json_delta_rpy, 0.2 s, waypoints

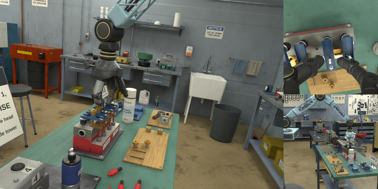R 813 5 148, 2 -5 -100, 2 -100 5, 27, tips 0 -26 175, 30 123 158, 0 24 178, -30 122 160. Camera 392 674 415, 36 -89 -27, -91 -40 12

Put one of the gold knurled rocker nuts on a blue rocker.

{"arm": {"position": {"x": 0.1, "y": 0.1, "z": 5.8}, "grip": 0.21, "thumb": {"thumb_x": 0.0, "thumb_y": -2.0, "thumb_z": 0.0}, "index": {"index_x": 0.0, "index_y": 0.5, "index_z": -0.6}, "middle": {"middle_x": 0.0, "middle_y": 3.0, "middle_z": 0.0}, "ring": {"ring_x": 0.0, "ring_y": 3.0, "ring_z": -3.0}}}
